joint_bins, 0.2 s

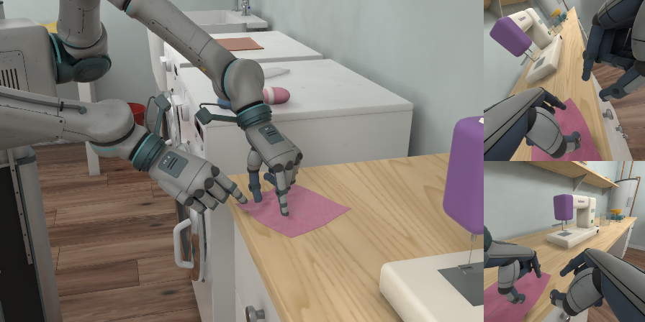R joints 103 1 69 81 41 35 -68, 569 272 871, 1 67 -74, 99 11 11, 8, tips 21 29 122, 21 75 124, 6 28 81, -8 26 73, -17 29 64. L joints 139 -13 -35 108 -99 37 88, 559 366 836, -3 1 -100, -99 -13 3, 21, tips 22 -23 122, 21 -90 123, 5 -28 81, -8 -26 73, -17 -29 64. Torso joints 679. Camera 1257 -142 1269, -78 50 -38, 54 84 -1

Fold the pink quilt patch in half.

128 128 128 128 128 128 128 20 128 128 128 128 128 128 128 128 128 128 128 128 128 128 128 127 129 129 128 130 127 126 57 128 128 128 128 128 128 128 128 128 128 128 128 128 128 128 128
